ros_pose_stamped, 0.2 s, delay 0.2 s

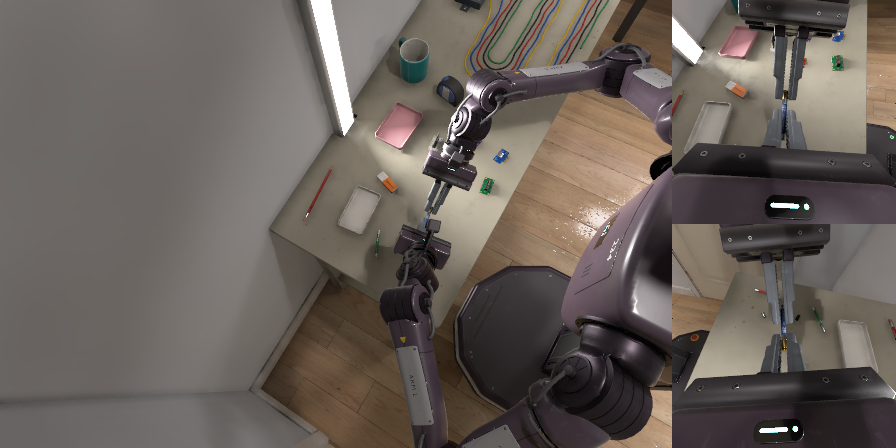R 443 -13 100, -1 78 -63, 96 18 21, 7. L 435 30 100, 27 -71 -65, -96 -17 -20, 6. Camera 308 355 1145, 28 -20 -94, -84 -53 -14
right_pose: {position: {x: 0.4429, y: -0.0135, z: 0.0995}, orientation: {x: -0.542, y: -0.721, z: -0.341, w: 0.263}}
right_gripper: {position: 0.0071}
left_pose: {position: {x: 0.4350, y: 0.0303, z: 0.1001}, orientation: {x: 0.671, y: -0.614, z: 0.371, w: 0.188}}
left_gripper: {position: 0.0057}

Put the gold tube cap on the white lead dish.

right_pose: {position: {x: 0.4450, y: -0.0289, z: 0.0993}, orientation: {x: -0.543, y: -0.722, z: -0.340, w: 0.263}}
right_gripper: {position: 0.0000}
left_pose: {position: {x: 0.4358, y: 0.0312, z: 0.1002}, orientation: {x: 0.672, y: -0.613, z: 0.371, w: 0.187}}
left_gripper: {position: 0.0000}
